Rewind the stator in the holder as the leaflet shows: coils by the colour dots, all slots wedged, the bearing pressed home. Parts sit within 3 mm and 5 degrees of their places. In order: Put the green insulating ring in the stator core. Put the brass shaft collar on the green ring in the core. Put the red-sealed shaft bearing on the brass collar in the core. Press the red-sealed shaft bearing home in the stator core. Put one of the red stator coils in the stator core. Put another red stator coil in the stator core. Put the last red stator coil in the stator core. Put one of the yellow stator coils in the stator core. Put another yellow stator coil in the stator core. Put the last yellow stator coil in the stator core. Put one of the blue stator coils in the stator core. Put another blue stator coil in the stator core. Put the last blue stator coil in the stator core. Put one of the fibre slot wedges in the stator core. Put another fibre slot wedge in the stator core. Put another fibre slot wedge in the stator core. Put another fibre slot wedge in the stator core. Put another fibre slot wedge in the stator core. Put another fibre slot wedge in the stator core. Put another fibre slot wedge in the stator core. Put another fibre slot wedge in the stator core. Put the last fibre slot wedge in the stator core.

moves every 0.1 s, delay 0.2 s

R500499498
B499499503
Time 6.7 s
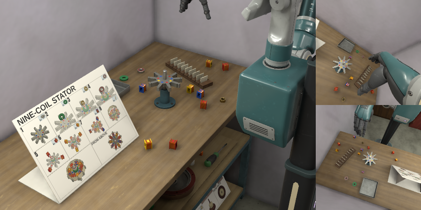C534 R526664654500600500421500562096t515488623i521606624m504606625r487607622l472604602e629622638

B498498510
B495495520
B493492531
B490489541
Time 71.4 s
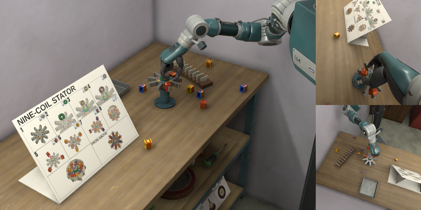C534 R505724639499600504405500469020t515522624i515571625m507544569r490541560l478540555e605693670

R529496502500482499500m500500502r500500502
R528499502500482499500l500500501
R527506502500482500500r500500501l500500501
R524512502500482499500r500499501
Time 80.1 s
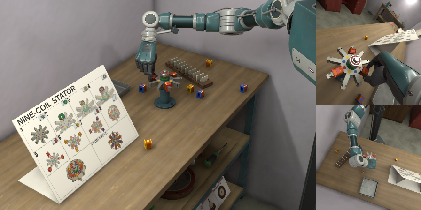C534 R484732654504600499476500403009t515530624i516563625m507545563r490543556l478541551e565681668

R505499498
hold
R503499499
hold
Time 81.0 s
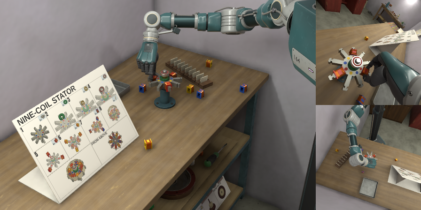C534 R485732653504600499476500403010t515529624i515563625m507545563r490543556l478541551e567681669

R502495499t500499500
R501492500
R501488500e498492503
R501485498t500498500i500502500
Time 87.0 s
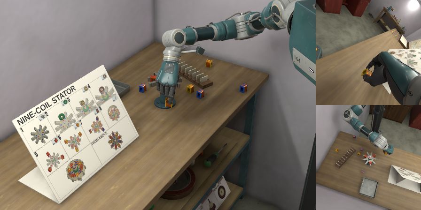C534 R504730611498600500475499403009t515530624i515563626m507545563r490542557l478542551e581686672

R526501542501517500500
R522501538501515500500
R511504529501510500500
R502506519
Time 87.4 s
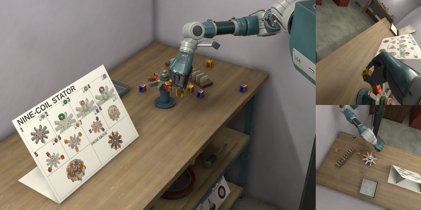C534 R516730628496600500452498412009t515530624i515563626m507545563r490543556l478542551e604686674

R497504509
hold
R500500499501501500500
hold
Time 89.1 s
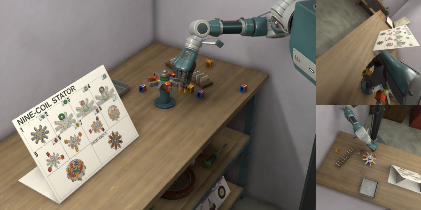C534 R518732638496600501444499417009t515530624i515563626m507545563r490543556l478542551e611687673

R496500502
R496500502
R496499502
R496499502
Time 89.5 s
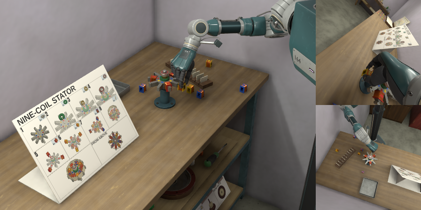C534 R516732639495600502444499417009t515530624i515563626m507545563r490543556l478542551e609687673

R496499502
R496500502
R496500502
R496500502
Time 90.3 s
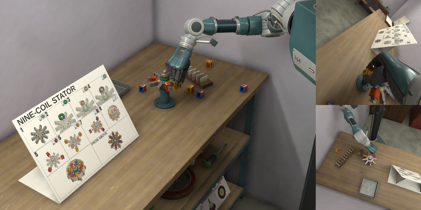C534 R512732641495600502444499417009t515530624i515563626m507545563r490543556l478542551e606687674

R497499502
R497500502
R497500501
R498499501
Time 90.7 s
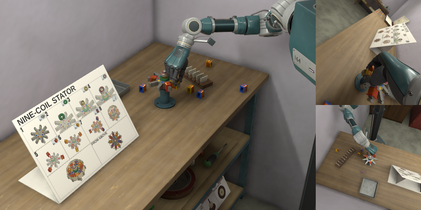C534 R510732643495600502444499417009t515530624i515563626m507545563r490543556l478542551e604686674

R499499500
R499499500
hold
hold
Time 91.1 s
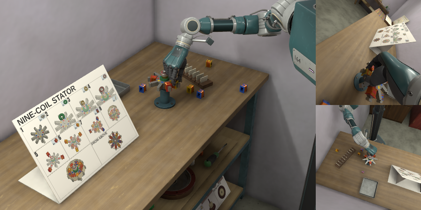C534 R509732643495600502444499417009t515530624i515563626m507545563r490543556l478542551e603686675

Rt500511497i502489496
R499499500t500504499i501496499
R499498500500501500500t500499500i500501500
Rt500499500
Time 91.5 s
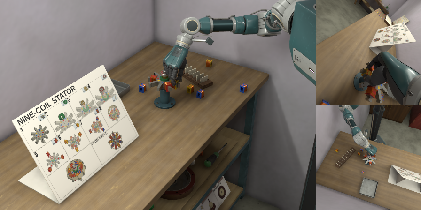C534 R509732643495600502444499417009t515530624i515563625m507545563r490543556l478542551e603686675

R500495499t499498500i499502500
R501492499
R501488498
R501486499i500502500
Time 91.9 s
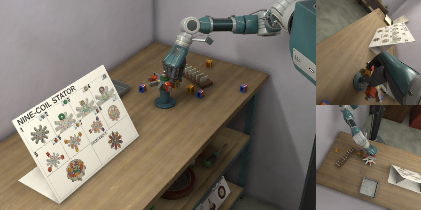C534 R509731644496600502443499418012t516527624i515565626m507545563r490543556l478542551e603686675

R503488502500503500500m500499505r500499502l501498502
R505491506500508500500t500499500i500502500m500499506r500498506l500499502
R507495510499513499500t500495500i500505500m500500506r500499504l501498505
R509498513499517499500m499500504r500499503l500499504
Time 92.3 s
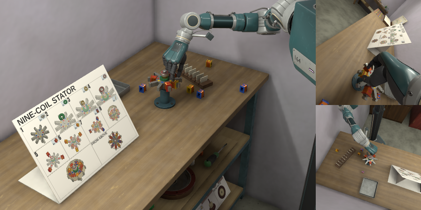C534 R509726644495600502442499419013t515527624i515567626m507544564r490542557l478541551e603685675

R510499514500519500500m499501504r500500502
R511499514500519500500m500500502r500500502l500500502
R511499515500519499500m500500502r500500502
R510500516500519499500m500500502r500500502l501500502
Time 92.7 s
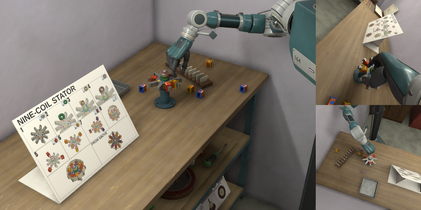C534 R512725649497600502425499434020t515522624i515572626m506544571r490541562l478539556e611687673

R510500515500519499500m500500502r500500502
R510500515500519500500m500500502r500500502
R510501514500519500500l500500501
R510504515500519499500
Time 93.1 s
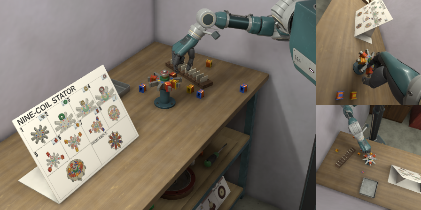C534 R517725656498600502410499457021t515522624i515572626m506544573r490541564l479539558e619690670

R509507514500519499500
R508509513500519499500
R507511511500519500500
R507513509500519500500
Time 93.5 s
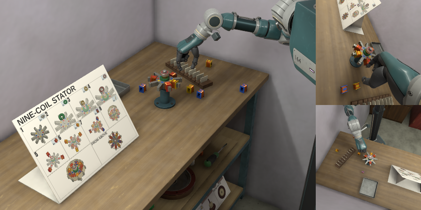C534 R521727663499600502401500483021t515522624i515572626m506544574r490541566l478539559e625693666

R506515508500519500500
R505516508500519499500
R505516507500519499500
R505516507500519500500
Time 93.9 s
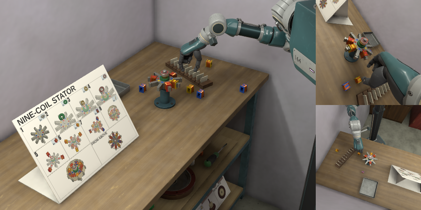C534 R524732667500600501401500511021t515522624i515572626m506544574r490541566l478539559e629698659

R504517506500519500500
R504517506500519500500
R504517505500519500500
R503516505500517500500
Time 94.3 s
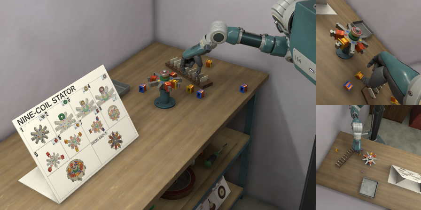C534 R526739670501600501407500538021t515522624i515572626m506544574r490541566l478539559e629705652

R502516503500512500500
R502515501500506500500
R501510500
hold
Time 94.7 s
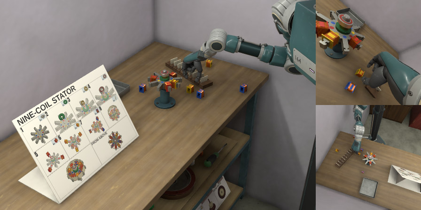C534 R527745673501600500418501557021t515522624i515572626m506544574r490541566l478539559e628711644

hold
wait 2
R501507499500501499500
R500514499t500503500i500496500
R500516499500500500500t500505500i500494500
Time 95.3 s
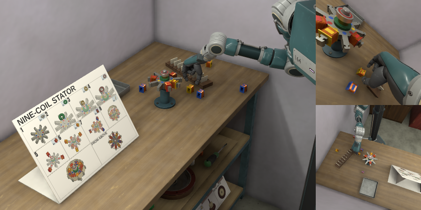C534 R527749673501600500420501560021t515522624i515572626m506544574r490541566l478539559e628712642

R500513499i500494500
Rt500504500i500494500
R500502499t500504500i501494500
Rt500504500i501493500
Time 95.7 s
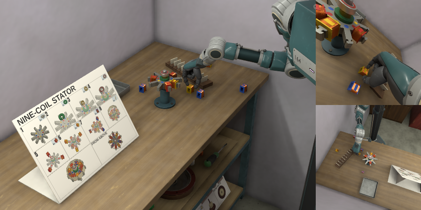C534 R528755673501600500420501560014t515526624i515567626m506544574r490541566l478539559e628713641

Rt500502500i500496499
Rt501507498i501492497m500500499r500500499l501500499
Rt501513496i502487495m500500497r500500497l501500497
Rt501515495i502486495
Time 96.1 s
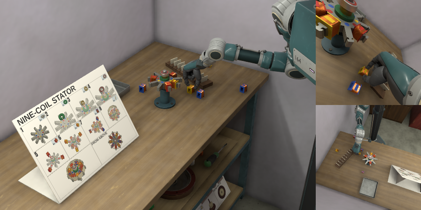C534 R527755673501600500420501560011t515528625i516563626m506544574r490541566l478539559e628713640

Rt501515496m500500497r500500497l501500497
R500498499i502486496m500500497r500500497l501500498
R498491499500498500500m500500497l500500498
R495484500500496500500m500500497r500500497l500500498
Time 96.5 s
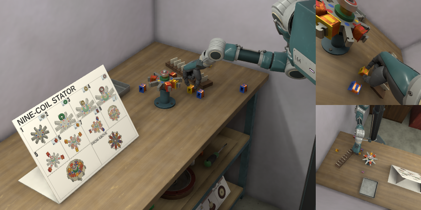C534 R527755673501600500420501560009t515529624i515562625m506544571r490541562l479539556e628713640

R486478502500491500500e491487525
R478476503499486500500m500500497r500501497l500501498e484483533
R472476504498482500500
R469476504498481501500m500500497r500501498l500501498
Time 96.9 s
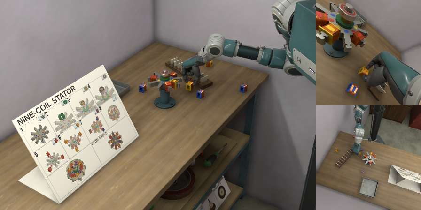C534 R525750673501600500416501555009t515529624i516562626m506544568r490540559l479539554e626711645

R468476504499480501500
R468476504499481501500m500501498r500501499l500501499
R469477503498482500500
R472480501498484500500
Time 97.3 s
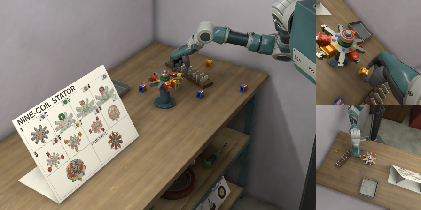C534 R512740675501600498405502531009t515529624i516562626m507544564r490541557l478541552e616703659

R480488497499488500500
R488494493500494501500
R495498493500498501500
hold
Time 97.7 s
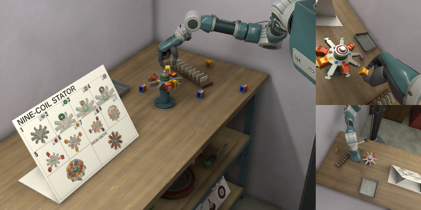C534 R500733676502600496400502508010t515529624i516562626m507545563r490542556l478541551e605696668

R501500499500500500500
hold
hold
hold
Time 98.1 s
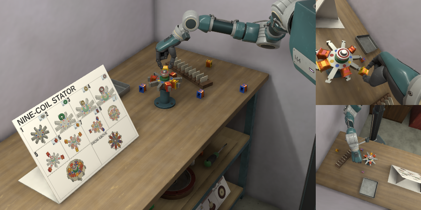C534 R499732675502600496400502506010t515529624i516562626m507545563r490542556l478541551e603696668

R501499498
R501499497500500502500
R501499495
R501499494
R500499494
R500499493
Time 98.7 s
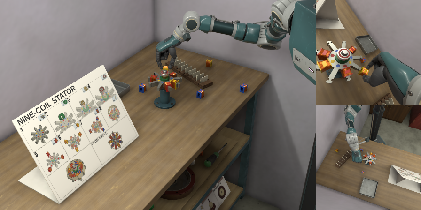C534 R499732674500600496400500506010t515529624i516562626m507545563r490542556l478541551e604696667

R501499493
R501499493
R501500494
R500500494t502515496m500500499r499501499
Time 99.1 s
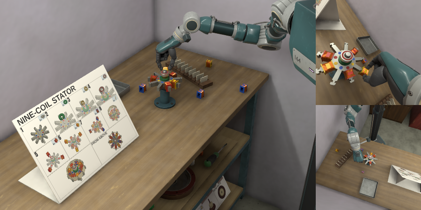C534 R499732672500600496400500506010t515529624i516562626m507545563r490542556l478541551e604697667

R500499494
R500499493
R501499493
R501499493
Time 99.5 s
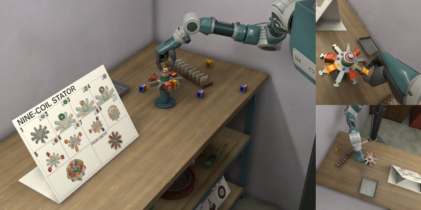C534 R499732669500600496400500506010t515529624i516562626m507545563r490543556l478542551e604697667

R501499494
R500500494
R500500493
R501499493
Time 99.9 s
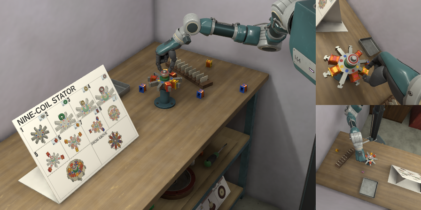C534 R499732667500600496400500506010t515529624i516562626m507545562r489543556l478542551e604698666

R501499494
R501499496
R500499496
hold
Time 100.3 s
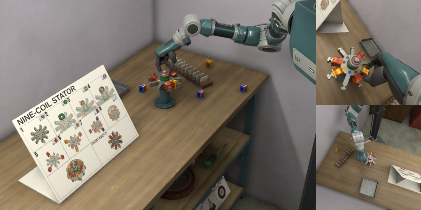C534 R499732665500600496400500506010t515529624i516562626m507545562r489543556l478542551e604698666

R501500497
hold
hold
R501499498t503510497i502489496
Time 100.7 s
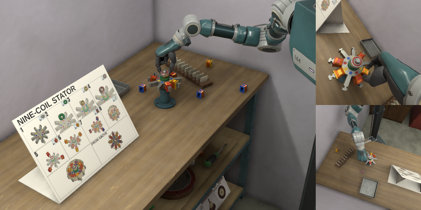C534 R498732664500600496400500506009t515529624i515562626m507545562r489543556l478542551e604698666

R501499497t501503499i501496499
R501498497t500499500i500501500
Rt500499500
R500495498t500498500i499502500
R500492499t501498500i500502500
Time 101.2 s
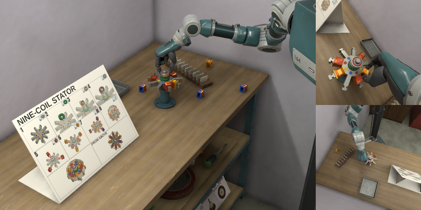C534 R498732664500600496400500506011t514528624i516563626m507545562r489543556l478542551e604698666

R500487499i500502500
R501486500t501498500i500502500
R504489504500504500500t501495500i500507500m500499505r500499502l500499501
R509495510500508500500t501496500m500499506r500498506l501498505
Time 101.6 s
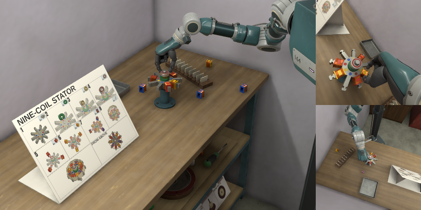C534 R498729663500600496400500506015t514526624i515565626m507545562r489543556l478542551e603698666

R514500515501513500500t500498500m500500506r500499505l500499504
R517504519501517500500m500500506l500499503
R518505522501519500500m500500505r501498504l500500502
R518506522500520500500m500499504
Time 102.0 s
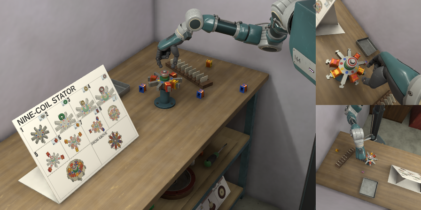C534 R501727667499600496401500517021t515522624i515572626m507544568r490541561l478540555e606698666

R518507522500520500500r500499503l501500502
R518507522501520500500
R518506522501519499500r500501501l500500502
R518506522501519499500r500501501l500500502
